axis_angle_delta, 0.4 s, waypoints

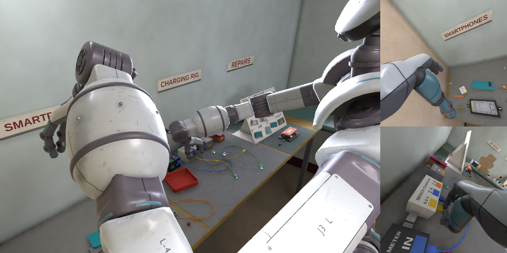R 670 -320 38, -1 -4 -100, -38 -92 4, 0, tips 23 50 133, 29 68 136, 9 54 89. L 619 415 490, 0 0 -100, -99 -17 0, 119, tips 22 14 152, 30 -130 154, 6 -130 154. Base. Camera 137 771 825, 41 -80 -44, -89 -46 0

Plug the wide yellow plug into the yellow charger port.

right position: -0.3 0.0 0.0; rotation: 0.11 0.27 0.96 0.8; gripper: 0.8; thumb: 0.2 -1.1 0.1; index: -0.3 1.0 -0.1; middle: 0.0 0.0 0.4
left position: 0.2 -0.1 -0.2; rotation: 0.16 0.99 0.00 0.2
base: 0.0 0.0 0.0
